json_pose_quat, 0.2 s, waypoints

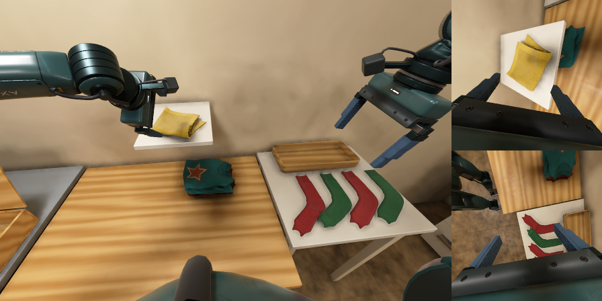R 362 -327 1217, 9 20 -97, 100 0 10, 108. L 559 108 1206, 69 -17 -71, -69 16 -70, 105. Base. Head -8 40. Camera 113 -12 1433, 76 -11 -64, -14 -99 0
{"right": {"position": [0.362, -0.327, 1.217], "rotation": [0.038, -0.700, -0.706, -0.105], "gripper": 0.108}, "left": {"position": [0.559, 0.108, 1.206], "rotation": [0.235, -0.574, 0.725, -0.300], "gripper": 0.105}, "base": [0.000, 0.000, 0.000], "head": [-0.139, 0.700]}

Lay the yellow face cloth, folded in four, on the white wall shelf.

{"right": {"position": [0.362, -0.327, 1.216]}, "left": {"position": [0.560, 0.110, 1.173], "gripper": 0.108}, "head": [-0.137, 0.702]}
